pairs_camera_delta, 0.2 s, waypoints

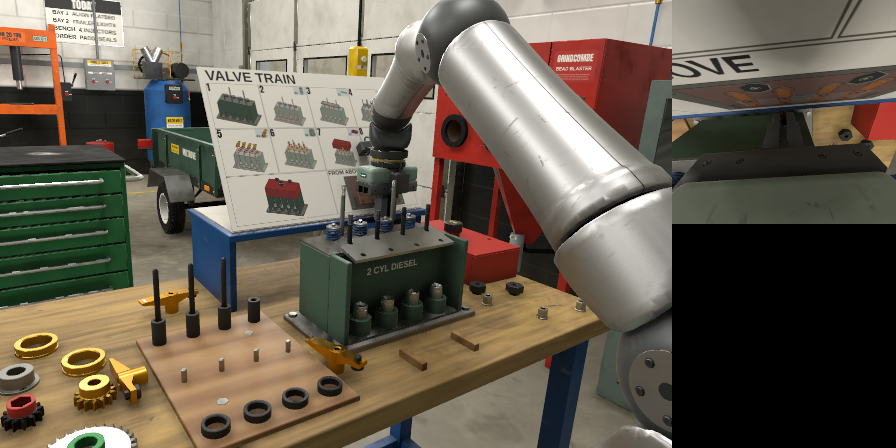R 92 9 957, -4 97 25, 83 -11 55, 7. Base. Camera 366, 4 -97 -26

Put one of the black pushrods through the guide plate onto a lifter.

position x=+20 y=-2 z=+12 rotation rx=+0.0 ry=+0.0 rz=-0.1 grip=-7 | base forward=+0 left=+0 turn_left=+0.0
